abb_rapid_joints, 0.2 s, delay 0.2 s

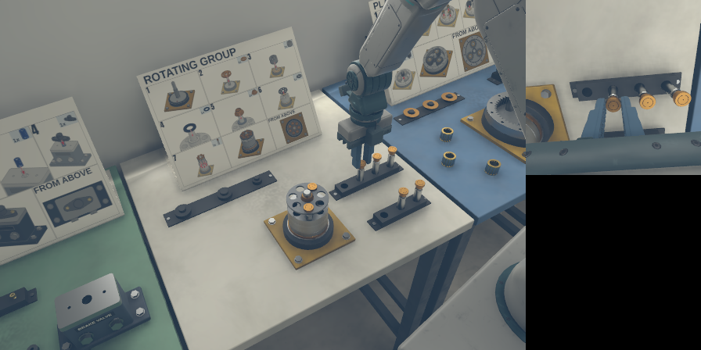R joints 8 38 -4 112 5 30 -5, 520 -95 81, 0 0 -100, -19 -98 0, 20. Torso joints 586. Camera 51 473 746, 61 -38 -69, -60 -79 -10
MoveAbsJ [8.4,38.4,-4.0,112.2,4.8,29.7,-4.8], vmax, fine, tool0;
g_MoveTo 19.7;
Set_torso [586.3];

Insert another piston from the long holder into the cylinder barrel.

MoveAbsJ [8.1,35.7,-4.4,112.3,4.6,32.4,-4.6], vmax, fine, tool0;
g_MoveTo 0.0;
